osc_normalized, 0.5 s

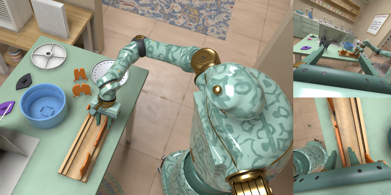R 510 -160 68, 14 27 -95, 89 -46 0, 35. L 335 367 287, 74 -67 -7, -66 -74 13, 110. Base. Camera 515 379 1112, -16 -52 -84, -98 17 9

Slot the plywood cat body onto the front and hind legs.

[-0.004, 0.001, -0.137, 0.000, 0.000, 0.000, 0.36, 0.000, 0.000, 0.000, 0.000, 0.000, 0.000, -1.00, 0.000, 0.000, 0.000]
